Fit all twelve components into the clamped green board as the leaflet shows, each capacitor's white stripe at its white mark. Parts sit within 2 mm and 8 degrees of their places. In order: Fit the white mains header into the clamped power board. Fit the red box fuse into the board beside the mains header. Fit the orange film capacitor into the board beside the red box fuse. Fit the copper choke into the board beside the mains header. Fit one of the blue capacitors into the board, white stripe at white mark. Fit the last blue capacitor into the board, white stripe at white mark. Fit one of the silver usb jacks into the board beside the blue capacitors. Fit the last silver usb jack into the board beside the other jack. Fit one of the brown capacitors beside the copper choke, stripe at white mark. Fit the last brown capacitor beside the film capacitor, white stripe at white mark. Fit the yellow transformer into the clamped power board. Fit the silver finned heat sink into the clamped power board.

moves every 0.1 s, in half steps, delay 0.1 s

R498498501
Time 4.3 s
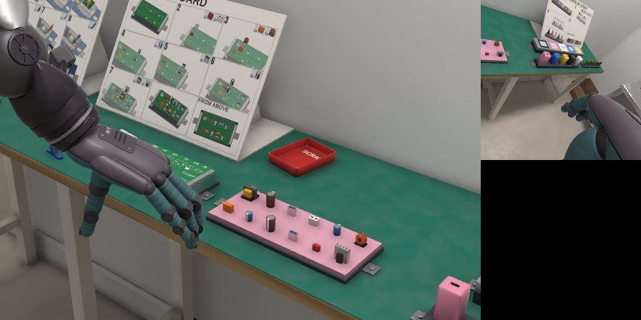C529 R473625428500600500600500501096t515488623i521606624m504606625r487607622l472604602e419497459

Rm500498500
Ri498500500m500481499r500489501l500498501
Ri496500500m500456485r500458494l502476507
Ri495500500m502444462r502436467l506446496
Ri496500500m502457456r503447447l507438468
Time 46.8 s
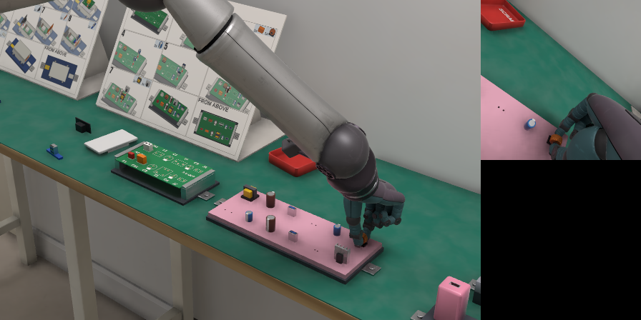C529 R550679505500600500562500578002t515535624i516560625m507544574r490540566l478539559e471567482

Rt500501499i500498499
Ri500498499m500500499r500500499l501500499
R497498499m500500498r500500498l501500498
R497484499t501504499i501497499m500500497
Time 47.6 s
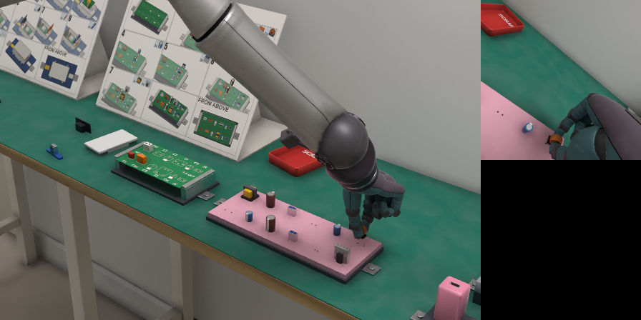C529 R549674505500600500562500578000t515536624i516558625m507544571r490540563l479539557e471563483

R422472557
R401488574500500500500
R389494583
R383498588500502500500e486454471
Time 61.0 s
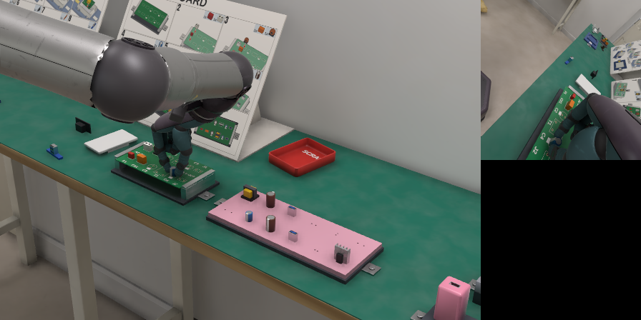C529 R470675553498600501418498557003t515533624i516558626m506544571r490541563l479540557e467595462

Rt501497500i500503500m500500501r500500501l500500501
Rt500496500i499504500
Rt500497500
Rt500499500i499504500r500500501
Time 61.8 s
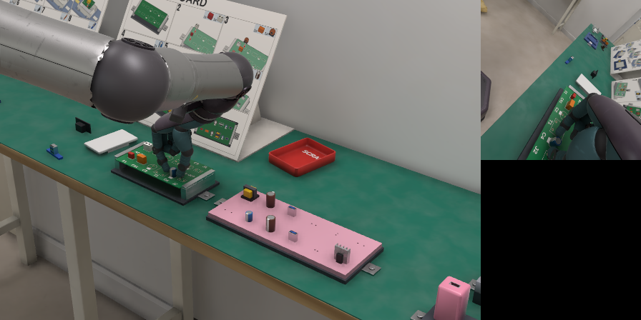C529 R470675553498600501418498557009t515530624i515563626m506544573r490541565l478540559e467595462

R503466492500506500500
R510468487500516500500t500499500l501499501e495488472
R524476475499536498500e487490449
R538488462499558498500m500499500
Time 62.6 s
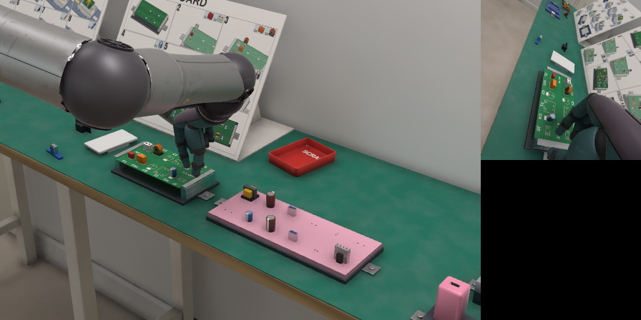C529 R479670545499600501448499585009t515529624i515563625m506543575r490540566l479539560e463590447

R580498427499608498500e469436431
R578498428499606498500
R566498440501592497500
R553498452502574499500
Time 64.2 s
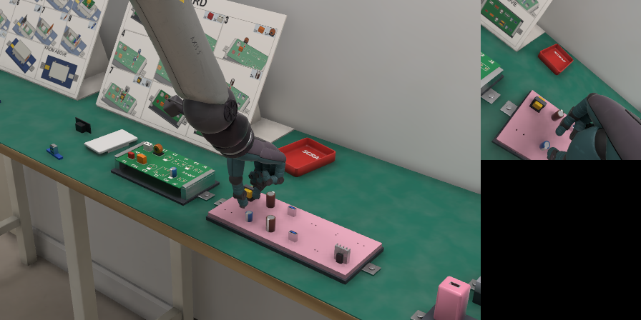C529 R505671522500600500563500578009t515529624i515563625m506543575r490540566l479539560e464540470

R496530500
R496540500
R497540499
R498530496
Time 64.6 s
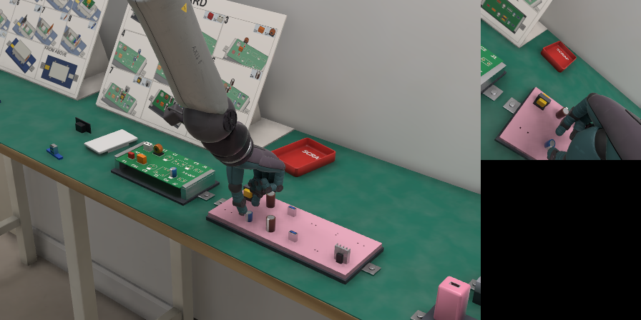C529 R505676522500600500563500578009t515529624i515563625m506543575r490540566l479539560e465543472

R497518499
R499508498
R497504499
hold
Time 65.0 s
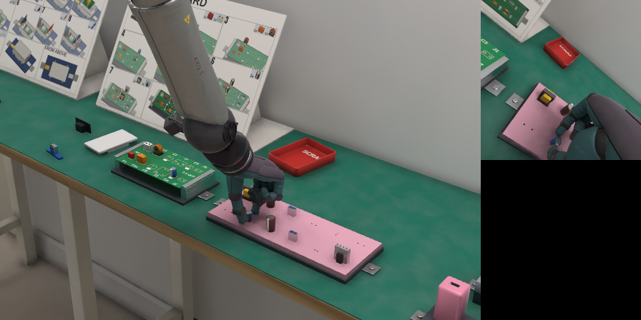C529 R504679522500600500563500578009t515529624i515563625m506543575r490540566l479539560e467546473

Rt500505500i501495500
hold
Ri500495500
Rt500504500i500495500
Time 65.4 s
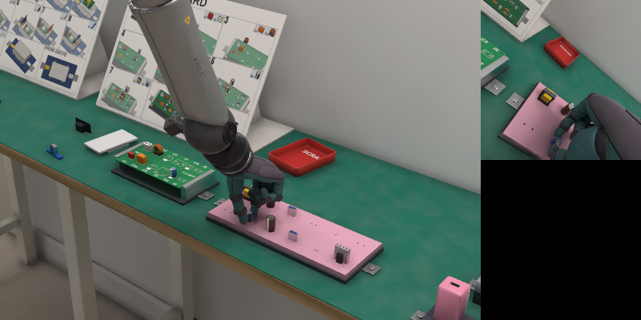C529 R504680522500600500563500578003t515533624i516559626m506543574r490540566l479539560e467547473

Rt500501500i500498500
Rt500502499i500497499m500500498r500501499l500501499
R497496499r500501498l500500498
R497486499t500505499i501495499m500500497
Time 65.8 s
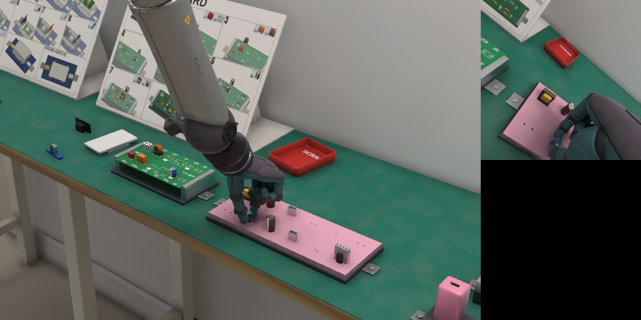C529 R504679522500600500563500578003t515533624i516558626m506543574r490540565l479539559e467546473

R498472501r500500498l500500498
R492454508
R482446520
R465454545502500499500
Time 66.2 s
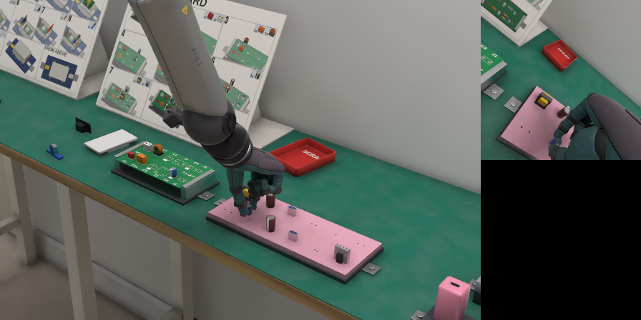C529 R504675523500600500563500578002t515534625i516558626m506543571r490541563l479539557e466543473

R447470570
R432486591
R425494605
R420498609
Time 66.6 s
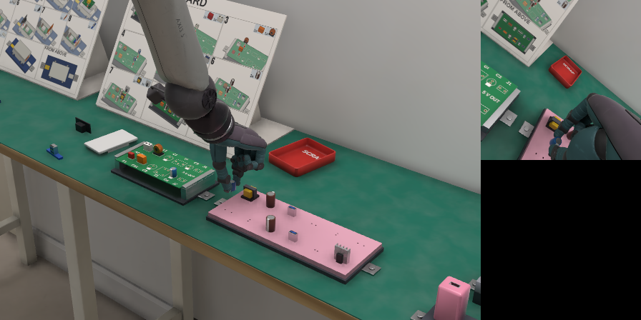C529 R496670534500600501563500578002t515534625i516558626m506543571r490540563l479539557e463536486

R418500610501500497500
R422500604
R429502595
R446506573
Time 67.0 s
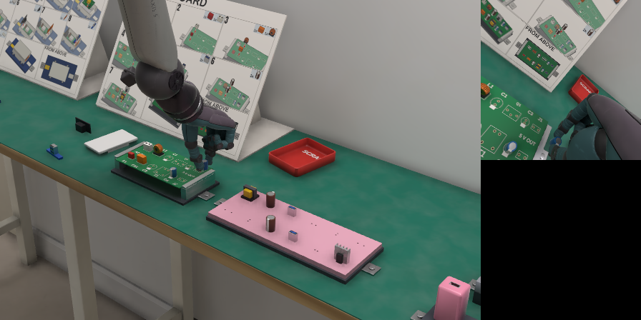C529 R483670553501600501563499578002t515534625i516558626m506543571r490540563l479539557e457533509

R462512549
R478514524
R489512509502500499500
R496508502
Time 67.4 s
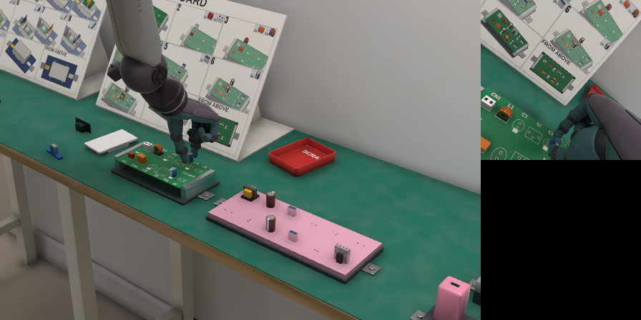C529 R477672561501600501563499578002t515534625i516558626m506543571r490540563l479539557e452535521

hold
hold
R497498499
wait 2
R497500499
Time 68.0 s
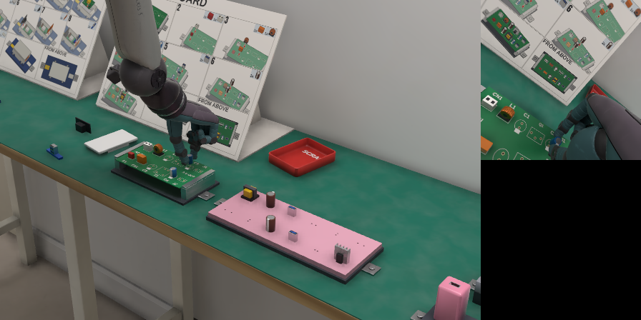C529 R477673561501600502563498578002t515534625i516558626m506543571r490540563l479539557e452536522

R497504499
R497508499500502500500
R499510498
hold
hold
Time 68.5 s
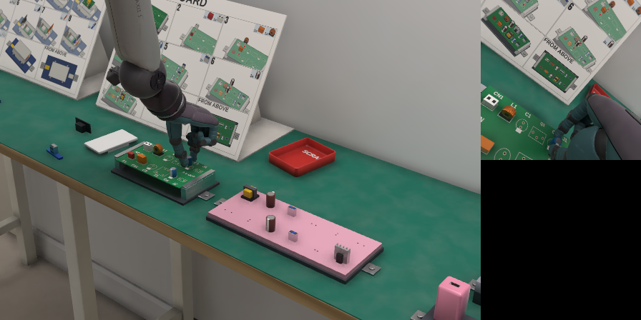C529 R477674561501600502563498577002t515534625i516558626m506543571r490540563l479539557e452537523

hold
hold
R497502499
Rt501503499i500497499m500500499r500500499
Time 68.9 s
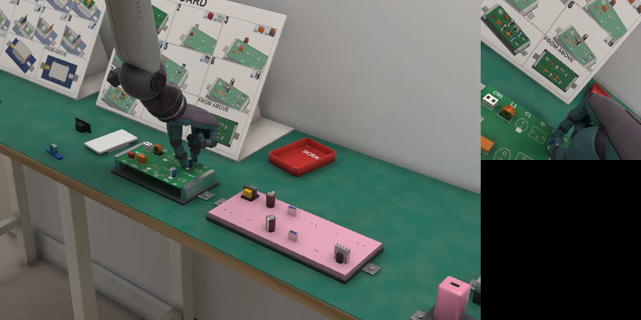C529 R477675561501600502564498577002t515534625i516558626m506543571r490540563l479539557e452537523

R497502499t500501500i500499500r500500499
Rt500499500i500501500m500500501r500500501
Rt500497500i500503500m500500501r500500501
Rt500495500i500505500
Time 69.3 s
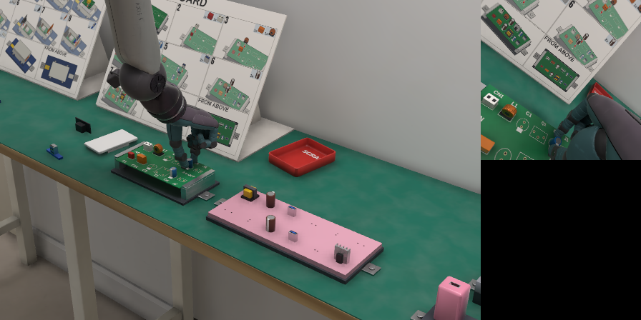C529 R477675561501600502564498577003t515533625i516558626m506543571r490540563l479539557e452538523

Rt500495499i499506499m500500501r500500501l500500501
Rt500499500i499504500m500500502r500500502l500500502
hold
Ri499500500
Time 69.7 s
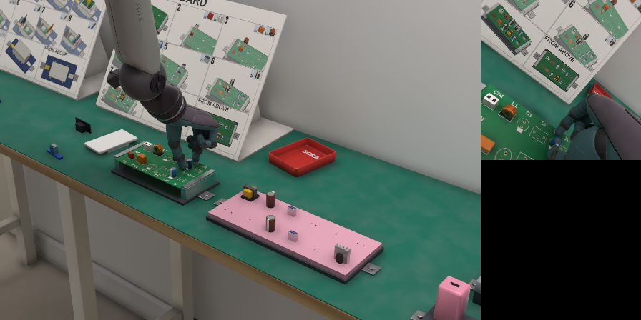C529 R477675561501600502564498577010t515529624i516564626m506543573r490540564l478539558e452538523

R499486498t500501500i500499499m500500501r500500501
R500474496t500503499i500496499
R509466490t500503500i500498500l500500501
R524468479500498500500t500502500i500498500
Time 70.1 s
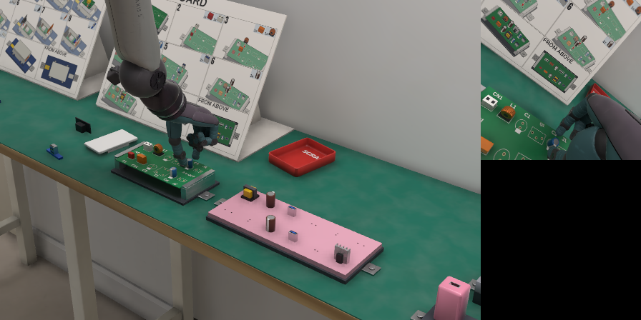C529 R477673561501600502564498577007t515531624i515562625m506543574r490540566l478539559e452537523

R550478459
R575488441
R597494425498500501500
R606498417
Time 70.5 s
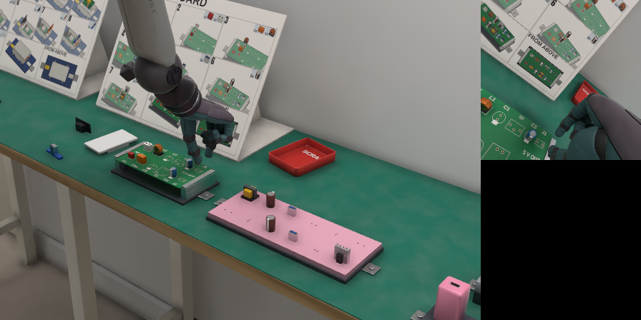C529 R483670556501600501563498578005t515532625i515561625m506543574r490540566l478539560e455534514

R613498412
R615498411
R615498411500498500500
R611500413
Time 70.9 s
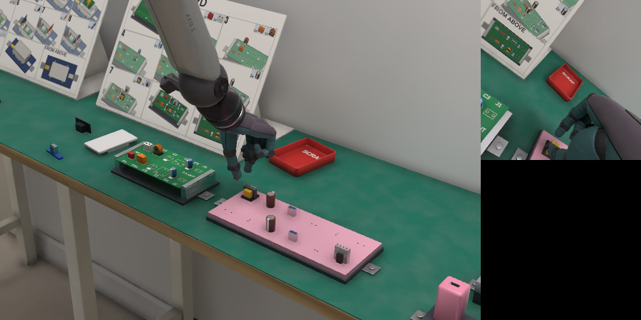C529 R504670541500600500563499578005t515532625i515561625m506543574r490540566l478539560e463538491

R601502419500500500500
R585502430
R558502452
R532502474
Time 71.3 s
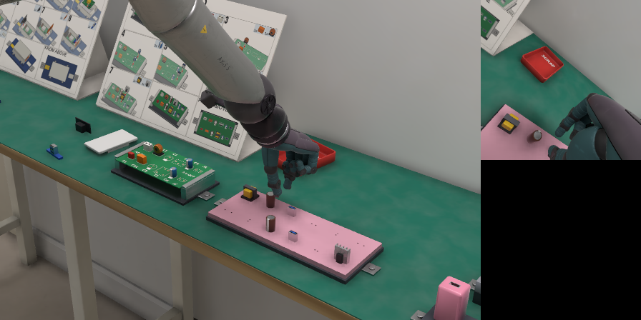C529 R519671530500600500562500578005t515532625i515561625m506543574r490540566l478539560e466554459

hold
R503502497
hold
hold
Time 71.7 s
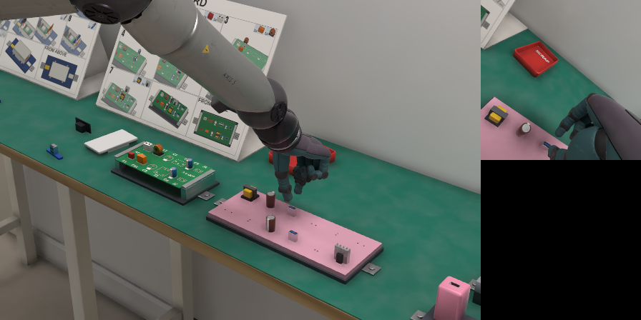C529 R523671526500600500563500578005t515532625i515561625m506543574r490540566l478539560e465560453

hold
R496514500
R496528502
R496538502
R498538501
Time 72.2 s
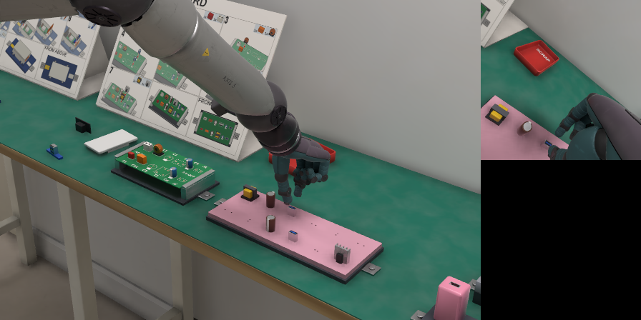C529 R523673526500600500563500578005t515532625i515561625m506543574r490540566l478539560e466562453

R497528499
R497520499
hold
hold
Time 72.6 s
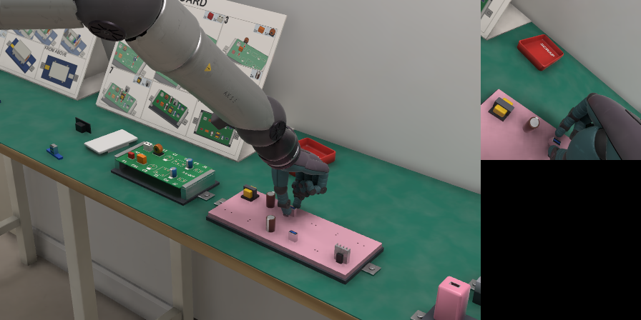C529 R523679527500600500563500578005t515532625i515561625m506543574r490540566l478539560e467566454

hold
Rt500505500i501495500
hold
Rt500505500i501495500
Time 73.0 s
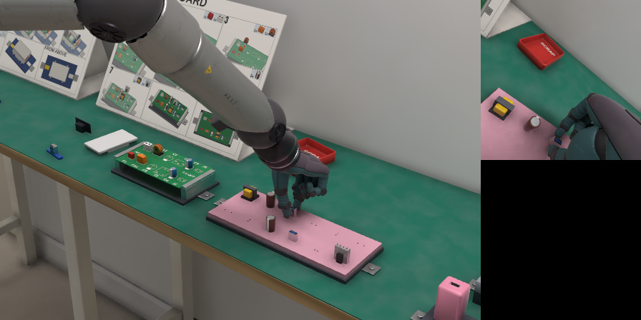C529 R523679527500600500563500578002t515534625i516559626m506543574r490540566l478539560e467566454

Rt500505500i500495500
Rt500502499i500498499
Rt500503499i500497499m500500498r500500499l501500499
R497498499r500500498l501500498
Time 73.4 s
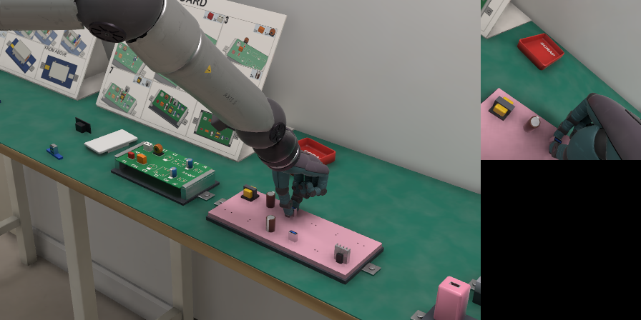C529 R523679527500600500563500578000t515537625i516556626m506543574r490540566l478539560e467566454

R497486499m500500497r500500497
R496472500l500500498
R488450503
R474438511
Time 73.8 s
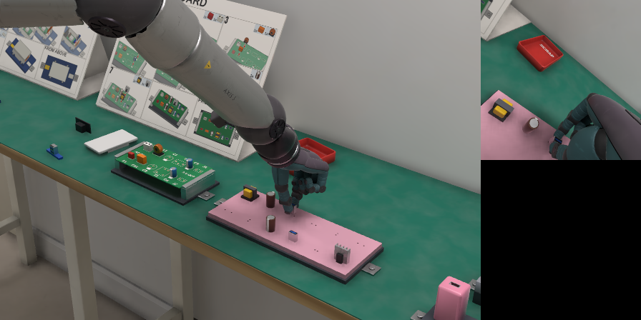C529 R523678527500600500563500578000t515537625i516556626m506544571r490540563l479539558e467565454

R445446525500502500500
R419464538
R395482548502502499500
R383492551502504499500
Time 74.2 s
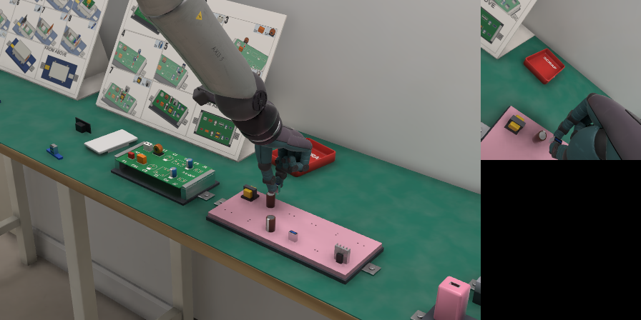C529 R514669531500600500563500578000t515537625i516556626m506544571r490540563l479539557e466549463

R377494554
R376496552499506498500
R376498552499504498500
R378502551499504498500
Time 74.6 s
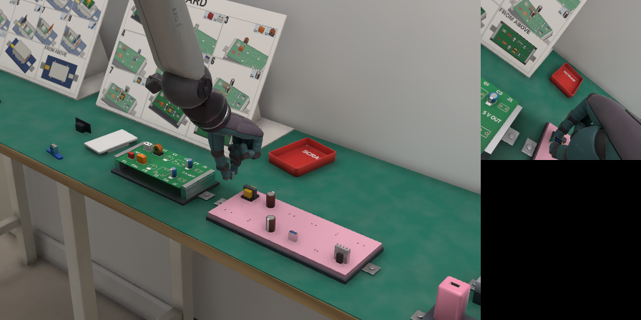C529 R493669540501600501565499576000t515537625i516556626m506544571r490540563l479539557e461534493

R393512545
R413520536501502497500
R442524522
R468520511
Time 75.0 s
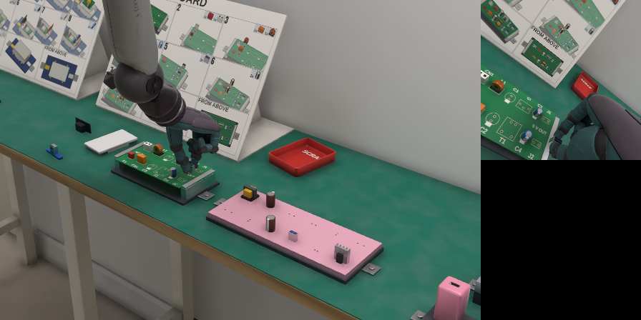C529 R477671548502600502566497575000t515537625i516556626m506544571r490540563l479539557e455532513

R484512504
hold
hold
hold
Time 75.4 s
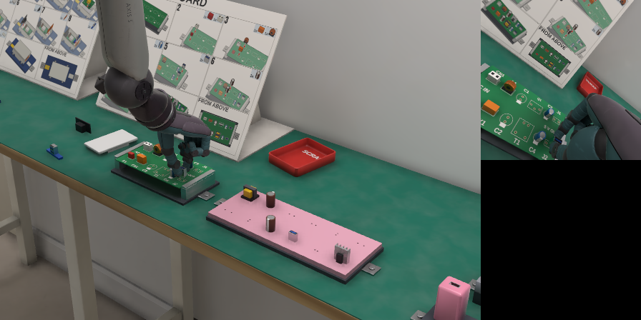C529 R474673549502600502566497575000t515537625i516556626m506544571r490540563l479539557e454535517

R497502497500498500500
R497506497
R497510497
R499510498
R499508498
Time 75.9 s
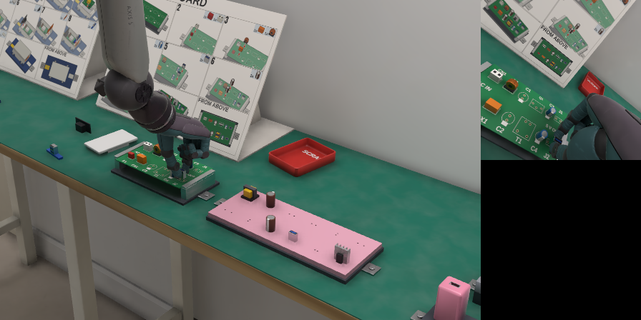C529 R474674549502600502565497576000t515537625i516556626m506544571r490540563l479539557e454536517

hold
hold
hold
R497500499
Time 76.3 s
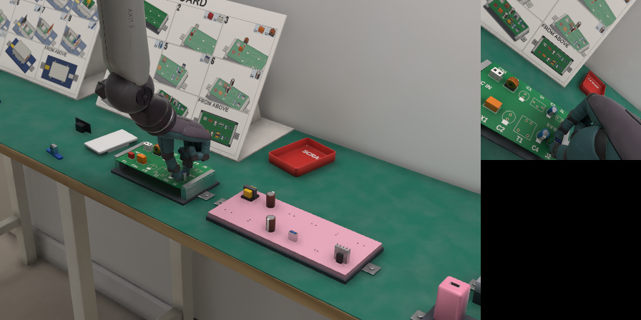C529 R474675549502600502565497576000t515537625i516556626m506544571r490540563l479539557e455537517

R497502499t500502499i500498499m500500499
Rt500501500i500499500
Rt500499500i500501500m500500501
Rt500497500i500503500m500500501
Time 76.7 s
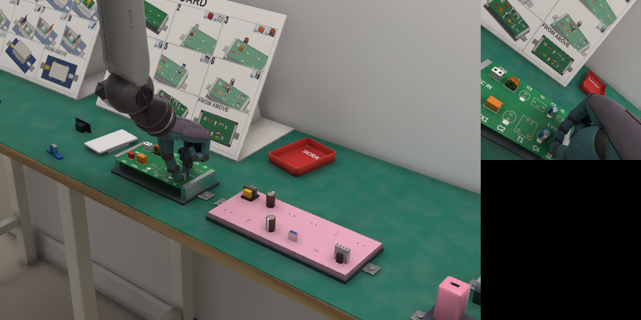C529 R474676549502600502565497576000t515537625i516557626m506544570r490540563l479539557e455537517

Rt500495500i499505500
Rt500496500
Rt500498500m500500501r500500501l500500501
Ri500501500m500500502r500500502l500500502
